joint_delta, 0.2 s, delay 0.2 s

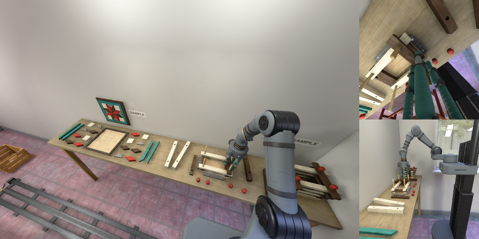R joints 30 -40 41 113 -8 31 2, 538 -24 108, -1 0 -100, 0 -100 0, 40. Torso joints 873. Base. Camera 23 192 868, 74 21 -64, 27 -96 0

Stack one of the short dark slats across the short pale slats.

R511486541496514453513491 B500500500
